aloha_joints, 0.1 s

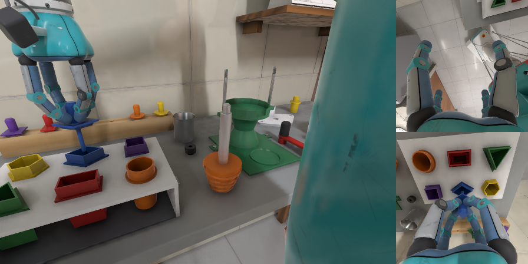R joints 87 58 -76 112 95 -84 63, 430 -189 150, 2 1 -100, 99 14 2, 9, tips 0 -10 123, 12 0 123, 0 13 123, -11 0 123. L joints 99 50 -55 104 -69 108 -10, 395 140 329, 0 0 -100, 0 -100 0, 126, tips 0 73 123, 73 0 123, 0 -73 123, -73 0 123. Torso joints 398. Base. Head -56 25. Camera 129 -76 242, 50 -75 -43, -83 -56 0
[1.721, 0.877, -0.968, 1.817, -1.211, 1.883, -0.168, 1.00, 0.000, 0.073, 0.123, 0.073, 0.000, 0.123, 0.000, -0.073, 0.123, -0.073, 0.000, 0.123, 1.515, 1.014, -1.333, 1.948, 1.654, -1.460, 1.104, 0.07, 0.000, -0.010, 0.123, 0.012, 0.000, 0.123, 0.000, 0.013, 0.123, -0.011, 0.000, 0.123, 0.398, 0.000, 0.000, 0.000, -0.980, 0.440]

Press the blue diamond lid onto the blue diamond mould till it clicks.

[1.721, 0.878, -0.968, 1.817, -1.211, 1.883, -0.168, 1.00, 0.000, 0.073, 0.123, 0.073, 0.000, 0.123, 0.000, -0.073, 0.123, -0.073, 0.000, 0.123, 1.471, 0.997, -1.355, 1.950, 1.599, -1.425, 1.112, 0.00, 0.000, 0.016, 0.104, -0.021, 0.000, 0.094, 0.000, -0.023, 0.093, 0.022, 0.000, 0.095, 0.398, 0.000, 0.000, 0.000, -0.979, 0.440]
